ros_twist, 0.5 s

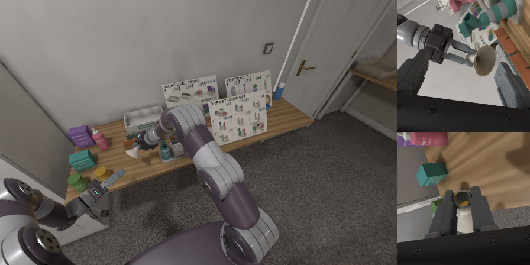R 612 64 194, 47 57 -68, -17 -69 -70, 23. L 476 159 194, 53 -84 -6, 49 36 -79, 94. Base. Camera 18 -29 815, 65 -27 -71, -38 -93 0

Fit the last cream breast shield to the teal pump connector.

right_twist: {linear: {x: -0.125, y: -0.097, z: 0.002}, angular: {x: 0.67, y: 0.69, z: -0.82}}
right_gripper: {position: 0.018}
left_twist: {linear: {x: 0.042, y: -0.127, z: -0.019}, angular: {x: -0.40, y: 0.71, z: -0.93}}
left_gripper: {position: 0.094}
cmd_vel: {linear: {x: 0.000, y: 0.000}, angular: {z: 0.000}}
